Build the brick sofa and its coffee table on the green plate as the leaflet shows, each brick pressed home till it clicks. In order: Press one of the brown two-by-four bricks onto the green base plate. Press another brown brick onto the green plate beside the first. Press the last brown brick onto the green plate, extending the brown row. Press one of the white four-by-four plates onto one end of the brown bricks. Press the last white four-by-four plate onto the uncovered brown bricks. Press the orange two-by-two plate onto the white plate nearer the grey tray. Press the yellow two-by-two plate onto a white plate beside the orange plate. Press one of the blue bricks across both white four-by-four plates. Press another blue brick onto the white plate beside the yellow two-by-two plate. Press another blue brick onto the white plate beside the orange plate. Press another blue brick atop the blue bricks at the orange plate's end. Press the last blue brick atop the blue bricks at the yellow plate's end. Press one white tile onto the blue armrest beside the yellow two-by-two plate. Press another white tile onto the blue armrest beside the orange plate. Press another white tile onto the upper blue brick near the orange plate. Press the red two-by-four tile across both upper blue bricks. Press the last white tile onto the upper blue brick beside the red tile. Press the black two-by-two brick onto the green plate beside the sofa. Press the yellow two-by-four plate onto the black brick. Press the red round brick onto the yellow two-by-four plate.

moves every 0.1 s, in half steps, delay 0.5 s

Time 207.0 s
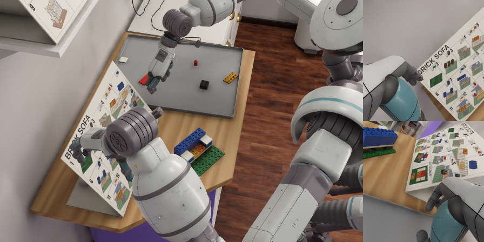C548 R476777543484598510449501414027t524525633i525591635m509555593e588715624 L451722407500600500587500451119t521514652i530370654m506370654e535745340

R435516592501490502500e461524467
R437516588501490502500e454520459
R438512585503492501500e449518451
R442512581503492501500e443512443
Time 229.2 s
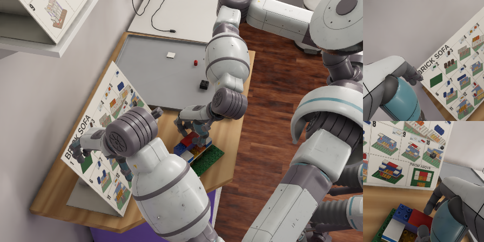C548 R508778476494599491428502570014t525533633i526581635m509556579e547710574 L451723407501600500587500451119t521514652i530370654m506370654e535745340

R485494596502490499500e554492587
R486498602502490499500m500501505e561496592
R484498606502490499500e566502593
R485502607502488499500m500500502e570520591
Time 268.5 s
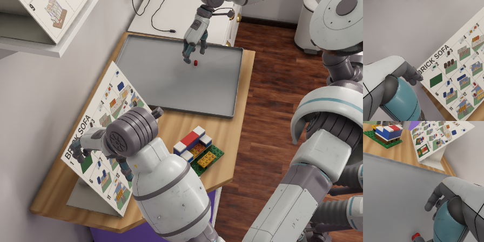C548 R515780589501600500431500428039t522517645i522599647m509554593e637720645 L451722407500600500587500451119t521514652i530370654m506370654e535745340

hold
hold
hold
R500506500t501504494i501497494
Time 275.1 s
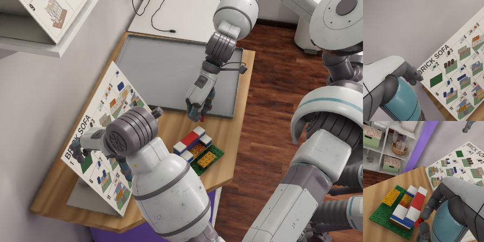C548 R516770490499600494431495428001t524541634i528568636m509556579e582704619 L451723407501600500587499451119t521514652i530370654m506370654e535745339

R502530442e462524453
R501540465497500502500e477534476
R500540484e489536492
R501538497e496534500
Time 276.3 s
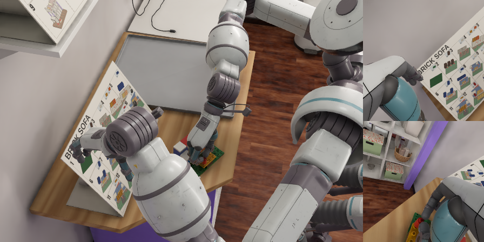C548 R517782457499600491431493428001t524541634i528568636m509556579e558713593 L451723407500600500587500451119t521514652i530370654m506370654e535745340

hold
R500502500503500498500
R498504501507500496500
R498504501
R498504501
R500504500
R500504500
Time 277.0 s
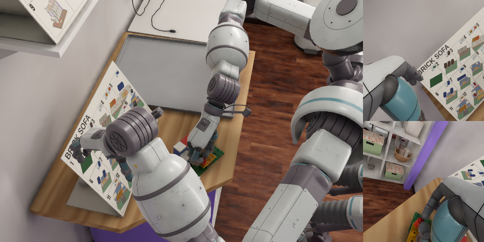C548 R517782457498600491431492428001t524541634i528568636m509556579e558714593 L451723407500600500587500451119t521514652i530370654m506370654e535745340

hold
hold
R500504500t502510495i502491495m500500501
R500506500t502516492i503485491
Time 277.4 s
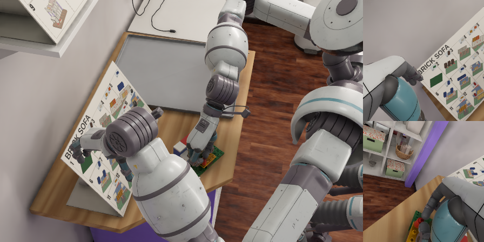C548 R517783457500600494431495428001t524541634i528568636m509556579e557712592 L451723407500600500587500451119t521514652i530370654m506370654e535745340

R500508500t502518491i503484490
R498512501t502519491i503483490
R498514501m500500499
R498514501502500499500
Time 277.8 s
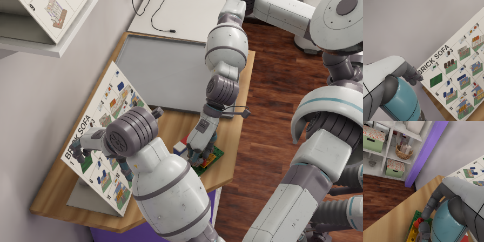C548 R517784457500600494431495428001t524541633i528568636m509556579e557712592 L451722407500600500587500451119t521514652i530370654m506370654e535745340

Ri504482489
hold
hold
R502510499
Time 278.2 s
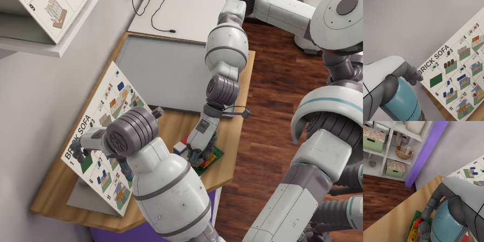C548 R517784457500600493431495428001t525541633i527568635m509556580e557713592 L452722407500600500587500451119t521514652i530370654m506370654e535745340

R502512499
R502514499
R502516499
hold
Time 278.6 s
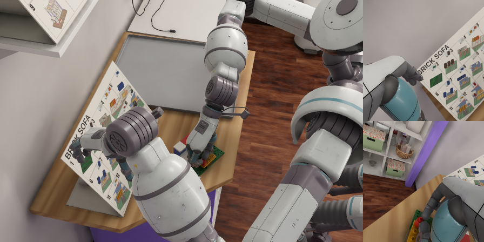C548 R516785457501600494431496428000t524541633i527568636m509556579e557713592 L452722407500600500587500451119t521514652i530370654m506370654e535745340

hold
R502508499t501510496i502490495
R502502499t500500501i500499500
Rt500499500i500501500
R503500501
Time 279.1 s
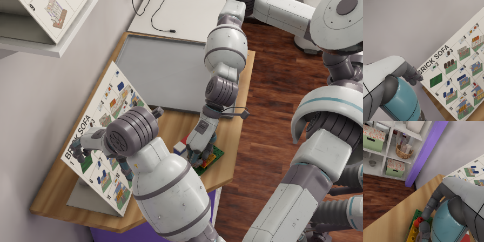C548 R516785457500600493431496428000t524541633i527568636m509556579e557714592 L452722407500600500587500451119t521514652i530370654m506370654e535745340

R504500503t500498499i500502500
R506500506i500502500
R506502506t500495500i499506500m500500501
R504506507t500492501i498513499m500499506
R502510503t500490501i498517498m500498509e501500502
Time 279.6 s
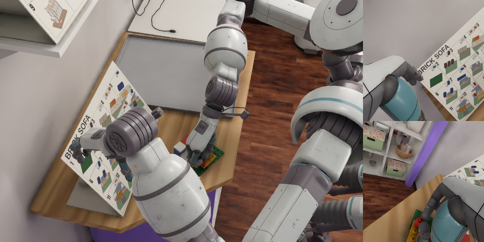C548 R516785457501600494431496428001t524541634i527569636m509556579e557714592 L451723407500600500587500451119t521514652i530370654m506370654e535745340

R501512502t500490500i499512499m500498509
R502514499t500495500i499505500m500500507
R500516500t500499500m500500505
R500516500
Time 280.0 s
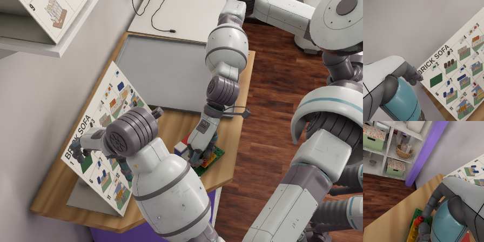C548 R517785458500600494431496428006t524538633i527573636m509556579e557714593 L451722407500600500587500451119t521514652i530370654m506370654e535745340

R500522500t500501500
R499524498t501501501m500500501
R497524499
hold
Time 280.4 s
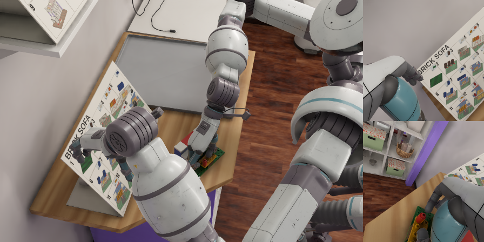C548 R518788459500600494431496428023t524528633i525587635m509554590e557715593 L451722407500600500587500451119t521514652i530370654m506370654e535745339

Rt501499503
R496522497
Rt501498504
hold
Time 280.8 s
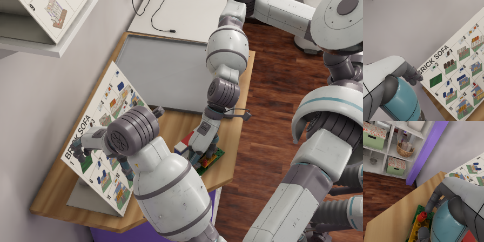C548 R518788459501600495431497428020t524530631i525587635m509554592e557715593 L452722407500600500587500451119t521514652i530370654m506370654e535745340

R496512497t501497505
R496504497t501497505
R496500497t501497505
R497498499
R500490500t501498502e504494507
R500478500e504482503
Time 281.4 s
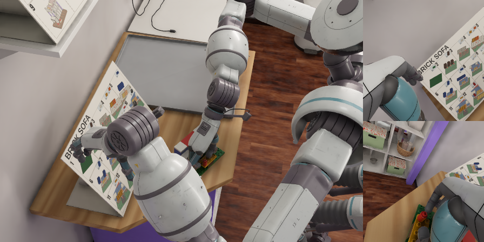C548 R518788459501600495431497427019t524531631i525587635m509554593e557715592 L452722407500600500587500451119t521514652i530370654m506370654e535745340

R500460500t500500499e505468502
R500444500t500502497
R502430503502500499500
R503420510503500501500
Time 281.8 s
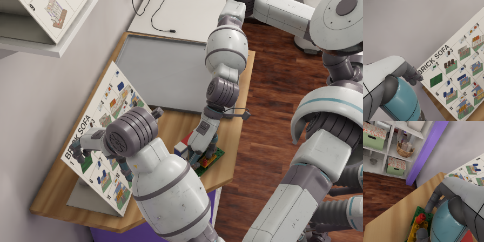C548 R518787459501600495431497427021t524528636i525587635m509554593e557715592 L451722407500600500587500451119t521514652i530370654m506370654e535745339

R509416527503500501500t499501499e528436521 Le498500501
R516418548504500500500
R521428571
R526444582
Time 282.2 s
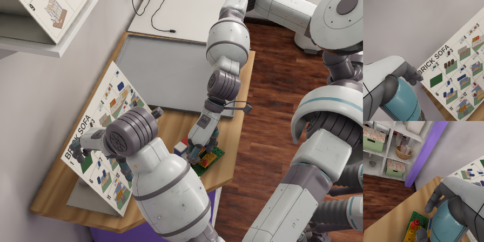C548 R518778459500600494431496428021t525529635i525587635m509554593e558709593 L451722407500600500587500451119t521514652i530370654m506370654e535745340

R527462584503500498500e567476566
R525474578e564478556
R520482564504500500500
R516486553
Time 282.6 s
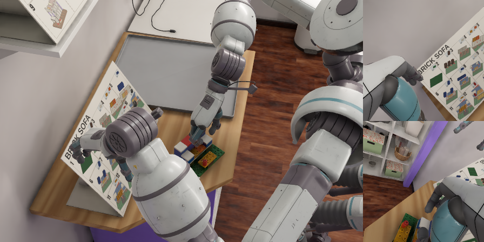C548 R520761466500600497431497428020t524530633i525587635m509554593e564697597 L451723407501600500587500451119t521514652i530370654m506370654e535745340

R512490542503500498500
R510494531
R505498518
R503500510
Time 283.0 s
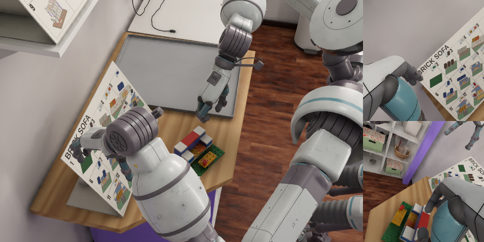C548 R526753482500600498431498428020t524530633i525587635m509554593e577692611 L451723407500600500587500451119t521514652i530370654m506370654e535746340

hold
hold
hold
hold
